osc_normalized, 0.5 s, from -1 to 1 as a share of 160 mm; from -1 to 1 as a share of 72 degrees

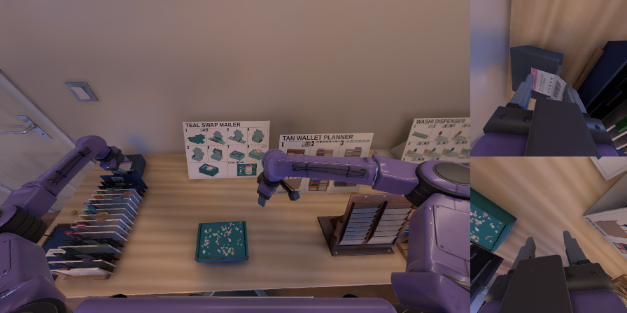R 429 -124 143, 0 0 -100, 79 -62 0, 58. L 617 553 100, 29 5 -96, -94 -16 -29, 60. Base. Head 0 48. Camera 130 1 712, 67 0 -74, 0 -100 0

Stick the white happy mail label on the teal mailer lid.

[0.000, 0.000, 0.000, 0.000, 0.000, 0.000, -0.24, 0.033, 0.004, 0.000, 0.001, -0.013, 0.001, -0.27, 0.000, 0.000, 0.000, 0.000, 0.000]
